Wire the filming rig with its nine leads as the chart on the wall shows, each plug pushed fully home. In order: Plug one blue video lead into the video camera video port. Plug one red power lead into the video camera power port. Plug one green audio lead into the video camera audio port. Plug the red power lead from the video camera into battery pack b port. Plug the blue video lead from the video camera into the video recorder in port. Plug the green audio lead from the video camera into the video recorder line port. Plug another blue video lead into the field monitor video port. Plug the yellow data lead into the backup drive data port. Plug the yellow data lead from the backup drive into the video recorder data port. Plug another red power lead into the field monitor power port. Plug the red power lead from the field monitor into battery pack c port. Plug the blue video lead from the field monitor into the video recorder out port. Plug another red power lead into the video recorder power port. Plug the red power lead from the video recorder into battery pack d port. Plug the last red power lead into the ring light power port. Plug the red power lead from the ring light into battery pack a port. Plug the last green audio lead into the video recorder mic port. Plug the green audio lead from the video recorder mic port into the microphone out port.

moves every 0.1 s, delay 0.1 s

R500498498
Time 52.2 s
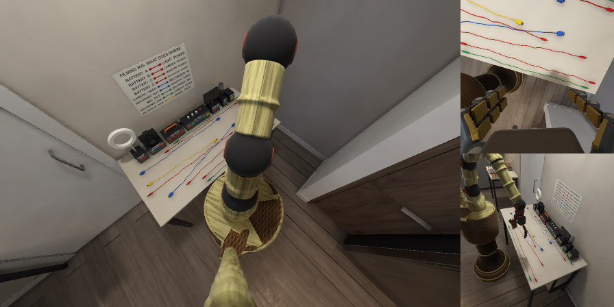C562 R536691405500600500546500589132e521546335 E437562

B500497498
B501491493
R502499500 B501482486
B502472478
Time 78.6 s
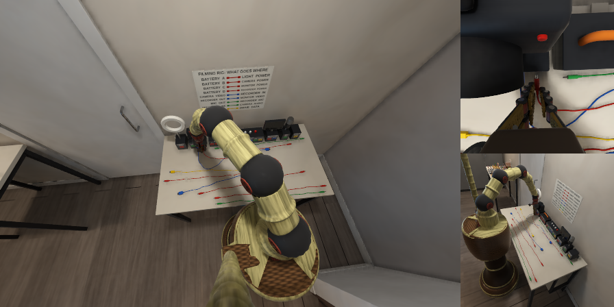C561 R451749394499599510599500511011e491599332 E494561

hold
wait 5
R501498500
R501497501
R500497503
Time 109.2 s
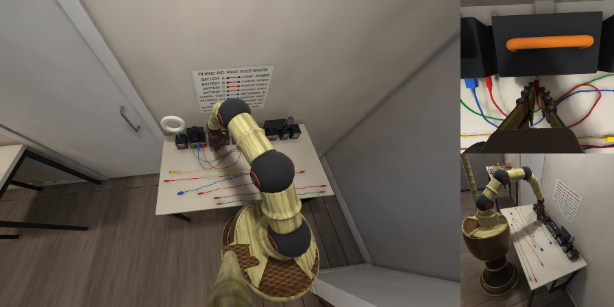C561 R477750398500600503599500511010e505597338 E494561

R501497501500499500500
R501497503
R500498505500499500500
R500498506
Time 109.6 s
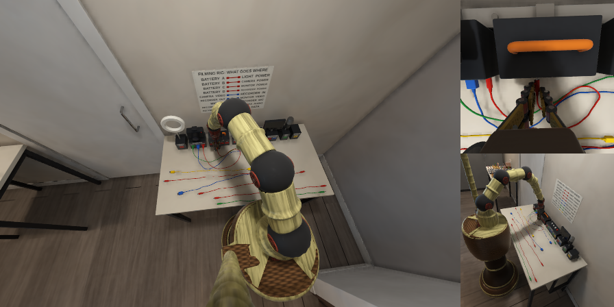C561 R477750399500600503599500512010e506597338 E494561

R500497506
R500496508
R500495508
R500495508
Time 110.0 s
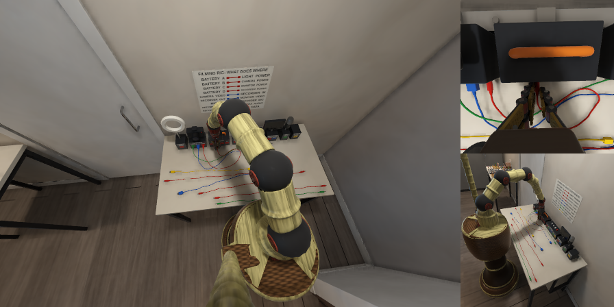C561 R476750401500600502599499513010e506599340 E494561

R500495509
R500495509
R500495510
hold
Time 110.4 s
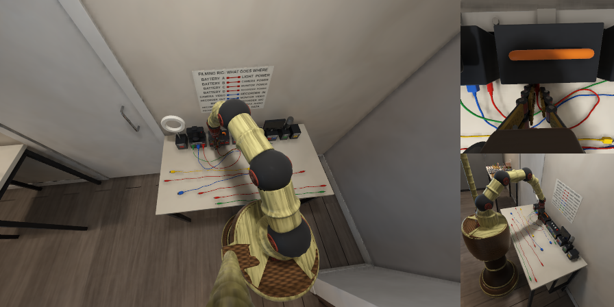C561 R476749402501600501599499513010e506600341 E494561

hold
hold
R501497502502500500510
R501498499502500500509
R501498497
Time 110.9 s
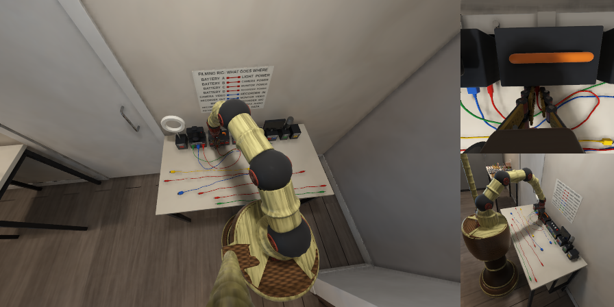C561 R476750403500600501599499513010e506600341 E494561

hold
R502498497
R501498497
hold
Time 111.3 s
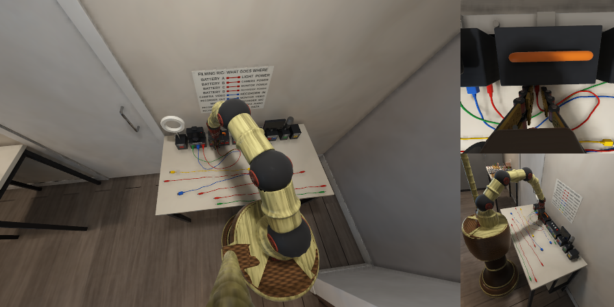C561 R476750401500600503599499513021e506599339 E494561

hold
hold
hold
hold
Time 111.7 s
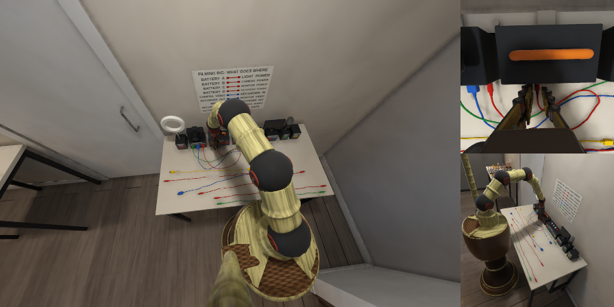C561 R476750401501600503599499513019e505599339 E494561

hold
R502492495
R505486491500502501509
R518481490501508501500
R533481491500515500500
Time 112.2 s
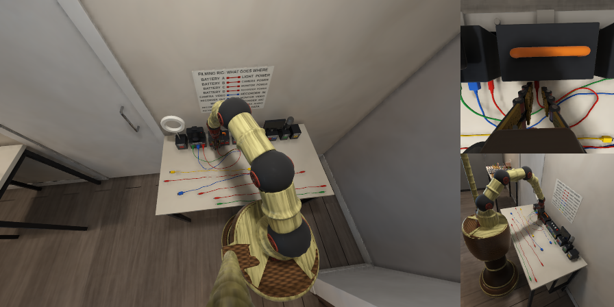C561 R477747399500600503599500512019e506596337 E494561

R545485494500521500500
R550490497499524500500
R552495498499525500500
R552496499500526500500
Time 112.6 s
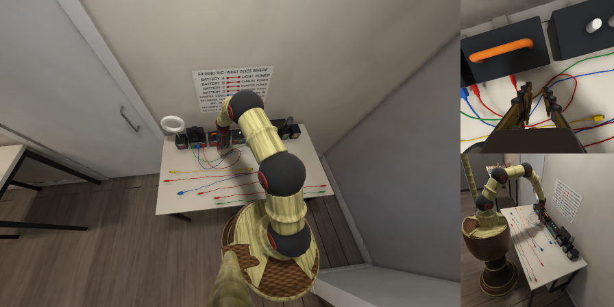C561 R493742397500600503599500484027e516588337 E494561

R552498498500526500500
R552497499500525499500
R552498498499525499500
R552498498500525500500
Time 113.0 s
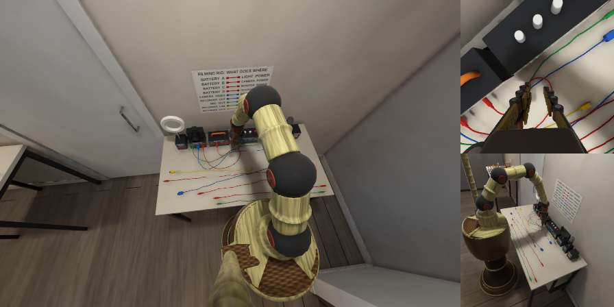C561 R515741397501600502586500449028e528585337 E494561

R553498498500525500500
R553498498500525500500
R552498499500525499500
R551499499500526499500
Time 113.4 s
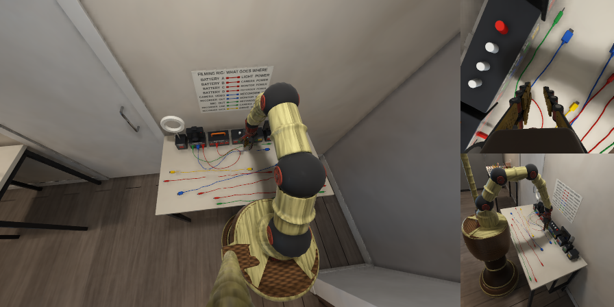C561 R536741396501600502561501421028e540583338 E494561

R551499499500526499500
R551499499500524500500
R547503503500521500500
R540509508500517499500
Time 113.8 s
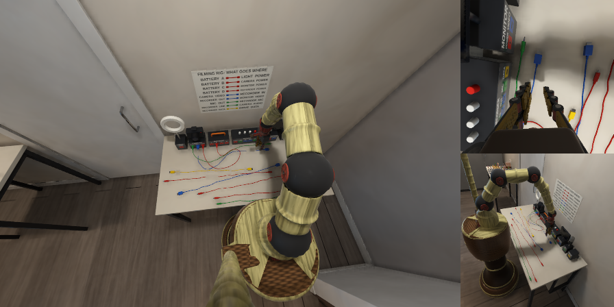C561 R557741396501600501528500404028e553584338 E494561

R526515511500509499500
R512515512
R503511508
R500505503
